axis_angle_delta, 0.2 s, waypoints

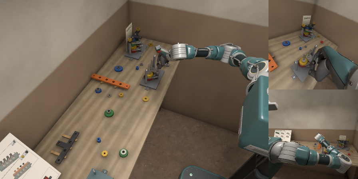R 539 -328 156, 32 13 -94, 38 -92 0, 5, tips 18 32 106, 18 61 108, 6 44 66, -10 41 59, -22 41 53. Base. Camera 311 543 924, 27 -62 -74, -92 -40 0

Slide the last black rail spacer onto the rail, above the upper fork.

position: 0.8 -3.0 0.5; rotation: 0.02 0.01 -1.00 4.8; gripper: 0.2; thumb: 0.0 0.1 -0.1; index: 0.0 -0.3 -0.2; middle: 0.0 0.0 0.0; ring: 0.0 0.0 0.0; little: 0.1 0.0 0.0
base: 0.0 0.0 0.0
